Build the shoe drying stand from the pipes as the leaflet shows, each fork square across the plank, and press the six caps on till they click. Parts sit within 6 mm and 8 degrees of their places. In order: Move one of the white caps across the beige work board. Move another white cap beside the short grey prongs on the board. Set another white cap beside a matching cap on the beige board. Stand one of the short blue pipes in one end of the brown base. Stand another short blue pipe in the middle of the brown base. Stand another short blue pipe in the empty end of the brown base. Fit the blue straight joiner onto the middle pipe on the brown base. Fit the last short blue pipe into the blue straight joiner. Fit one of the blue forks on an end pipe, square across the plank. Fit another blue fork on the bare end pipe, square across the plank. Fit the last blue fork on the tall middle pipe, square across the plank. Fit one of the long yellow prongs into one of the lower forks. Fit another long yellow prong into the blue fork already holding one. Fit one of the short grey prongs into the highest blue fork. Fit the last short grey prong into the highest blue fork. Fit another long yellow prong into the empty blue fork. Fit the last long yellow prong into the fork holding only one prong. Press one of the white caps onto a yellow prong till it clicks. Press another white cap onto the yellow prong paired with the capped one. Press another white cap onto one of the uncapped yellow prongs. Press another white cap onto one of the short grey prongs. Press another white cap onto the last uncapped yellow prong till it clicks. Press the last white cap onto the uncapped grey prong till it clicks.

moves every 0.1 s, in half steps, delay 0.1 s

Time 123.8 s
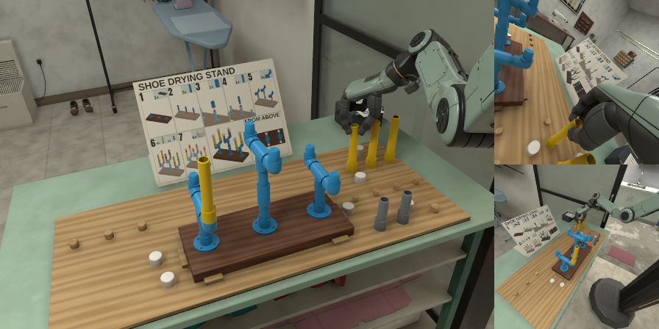C533 R566632495492600504410492543011t520541648i531571650m507571649r487549574e587577399

R477444491r500501497
R452436482t502528489r500501497
R431440473
R419448467t502526490i497486495m500486494r500501497
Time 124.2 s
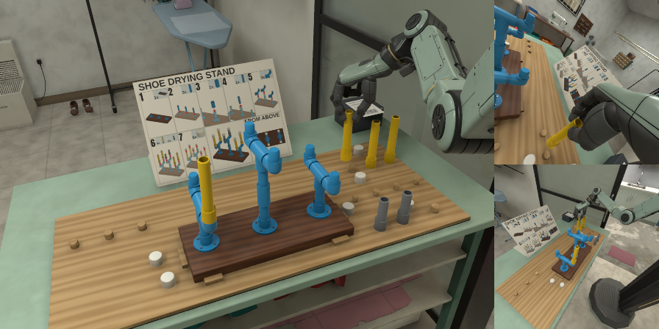C533 R557619491493600504410492543010t520541648i531570650m507571649r487550571e583580396

R413454465
R412456467t502525490m501487494r500501498
R412458467501500503500t501524491i497487495r500501498
R411460464m500488494
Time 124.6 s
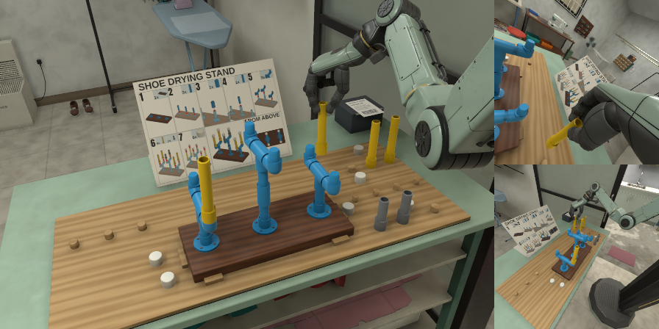C533 R538609484493600504410491544010t520541648i532570650m508571649r486551568e575583391

R411460464t501523492m499488495
R411458464i497488496
R410460461
R412462459t501522492
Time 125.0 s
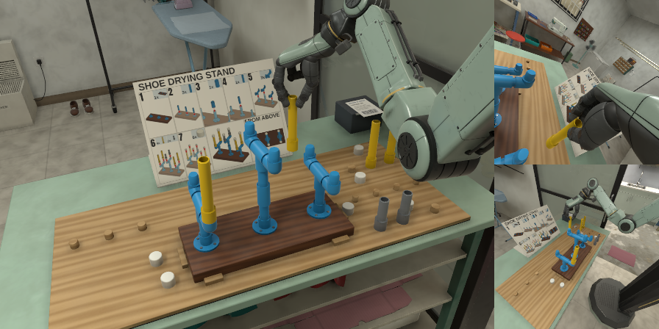C533 R518600475492600505410491544010t520541648i531570650m507571650r486551567e567584389

R414462456m500489495
R416462453t500521493
R418466447t500520493i497489496
R418468442
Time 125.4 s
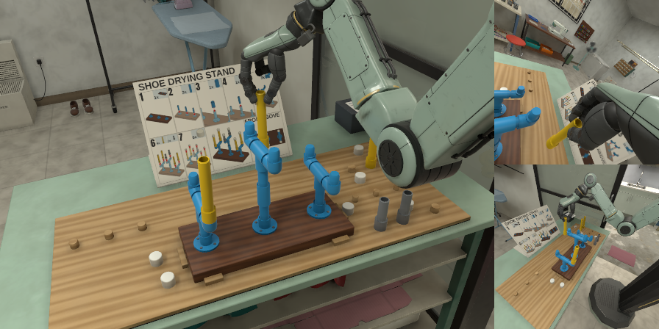C533 R500592464492600505410491544011t520541648i531570650m508571650r486551567e559585386

R419470441
R421472439
R423474436
R424474434
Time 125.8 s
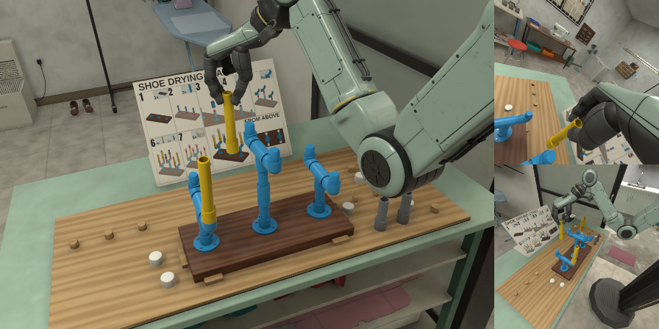C533 R482586451492600505411491544011t520541648i531570650m508571650r486551567e551585382

R424476434
R427480436
R444488447
R463496463
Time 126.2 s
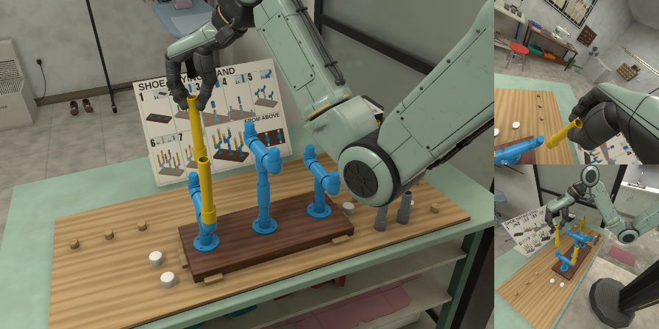C533 R467582437492600505410491544011t520541648i531570650m508571650r486551567e543584377

R481500482
hold
hold
hold
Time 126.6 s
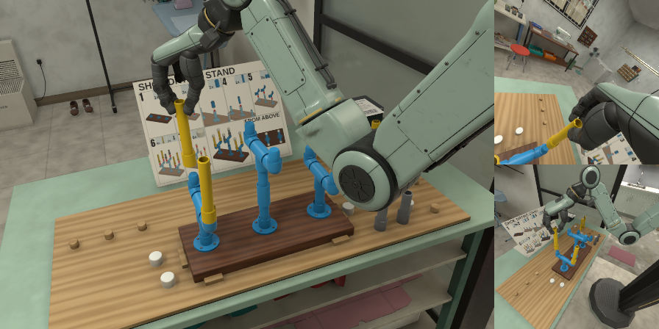C533 R465582435492600504410491544011t520541648i531570650m508571650r486551567e542584376

hold
hold
hold
R503510499498500499500
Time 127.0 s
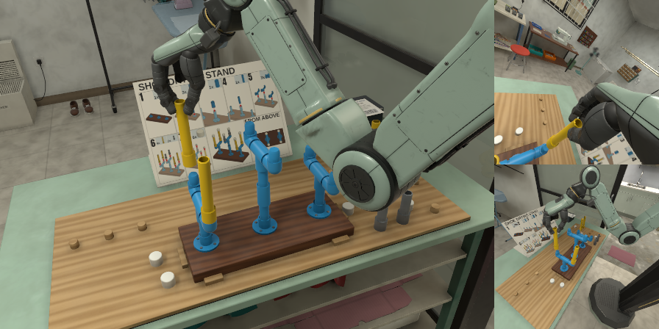C533 R465582435492600504410491543011t520541648i531570650m508571650r486551567e542584376

R504520498
R504524498
R504522498
R501520498
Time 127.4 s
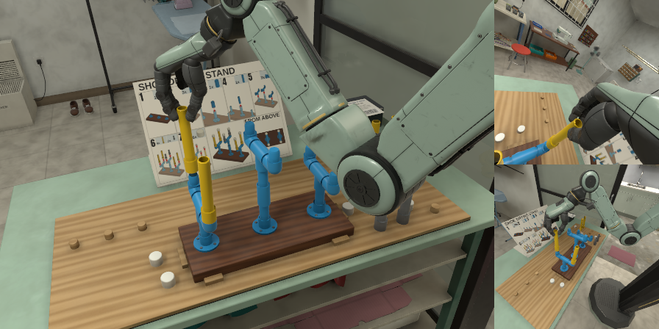C533 R465587434492600504410492544011t520541648i531570650m508571650r486551567e544586374

R500520500
R498522503
R497526508
R497530508
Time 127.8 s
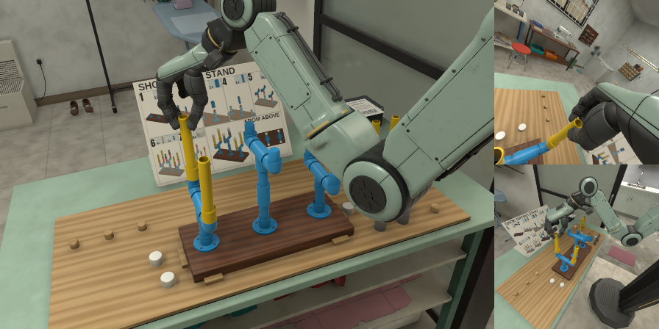C533 R465592435492600504410492544011t520541648i531570650m508571650r486551567e546587373

R497528505
R498516503
hold
hold
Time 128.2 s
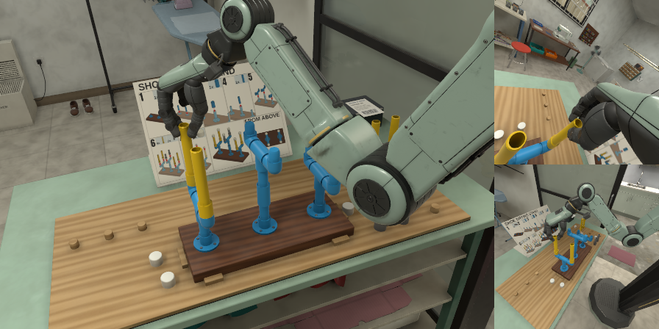C533 R464595436492600504410491544011t520541648i531570650m508571650r486551567e547587372

hold
R500500500t500517494i498490496m500491496
Rt500506498i499496499m500497499
R500498500t500499500i500501500m500501500
R500496500
